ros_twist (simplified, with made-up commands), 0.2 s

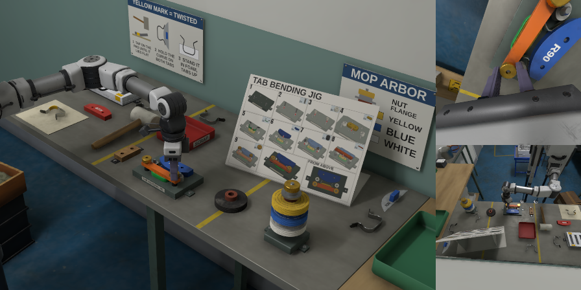R 578 -445 865, 0 -1 -100, 74 67 0, 29. Base. Camera -416 -1463 1816, 65 56 -52, 66 -75 2

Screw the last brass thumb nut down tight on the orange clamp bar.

twist: {linear: {x: 0.000, y: 0.000, z: 0.000}, angular: {x: 0.00, y: 0.00, z: 0.00}}
gripper: {position: 0.021}
cmd_vel: {linear: {x: 0.000, y: 0.000}, angular: {z: 0.00}}
